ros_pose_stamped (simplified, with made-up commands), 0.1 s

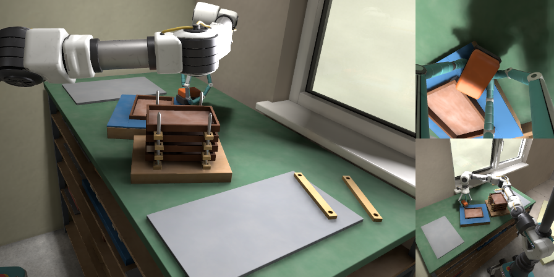R 431 -631 856, 4 10 -99, -89 -44 -8, 36, tips 0 -42 199, 5 15 194, -4 15 194. Base. Camera -738 -484 1290, 88 -17 -44, -15 -99 8
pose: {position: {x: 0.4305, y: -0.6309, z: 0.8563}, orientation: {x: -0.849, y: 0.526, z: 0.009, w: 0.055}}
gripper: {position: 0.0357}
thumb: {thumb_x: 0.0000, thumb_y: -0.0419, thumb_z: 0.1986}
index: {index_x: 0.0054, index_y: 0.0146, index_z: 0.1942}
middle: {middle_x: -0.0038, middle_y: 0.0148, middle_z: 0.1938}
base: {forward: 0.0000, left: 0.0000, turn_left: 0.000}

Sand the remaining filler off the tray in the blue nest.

pose: {position: {x: 0.4117, y: -0.6171, z: 0.8555}, orientation: {x: -0.850, y: 0.524, z: 0.008, w: 0.056}}
gripper: {position: 0.0205}
thumb: {thumb_x: 0.0000, thumb_y: -0.0075, thumb_z: 0.1897}
index: {index_x: -0.0086, index_y: -0.0055, index_z: 0.1854}
middle: {middle_x: 0.0095, middle_y: -0.0055, middle_z: 0.1850}
